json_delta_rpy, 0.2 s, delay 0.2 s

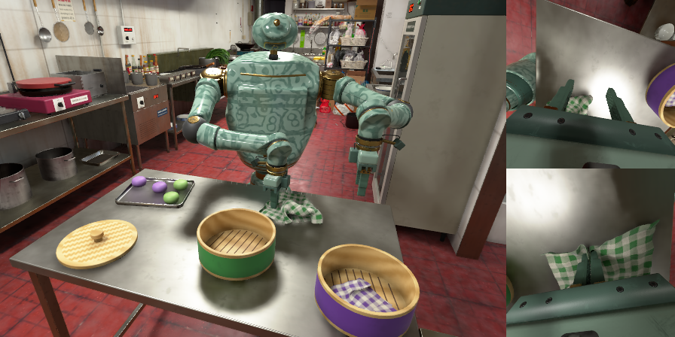R 467 9 13, 0 0 -100, -93 38 0, 4. L 565 252 141, 0 0 -100, 98 -21 -1, 60. Base. Camera 1356 -50 554, -91 -2 -42, -2 100 1

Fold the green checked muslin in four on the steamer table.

{"right": {"position": {"x": 0.6, "y": 1.9, "z": 10.1}, "grip": 0.04}}
